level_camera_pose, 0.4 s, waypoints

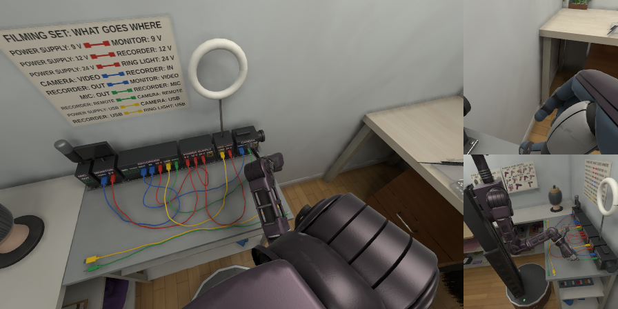R 141 570 427, -13 77 62, 97 -3 25, 15, tips 12 20 104, 13 58 105, 5 36 62, -9 34 55, -18 33 50. Base. Head -35 52. Camera 702, 0 79 61, 100 0 0
R535643357487577562597497525015t500500500i500500500m500500500r500500500l500500500 B500500500 E500500

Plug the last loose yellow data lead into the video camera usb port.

R536645349495589546583478551015t500501500
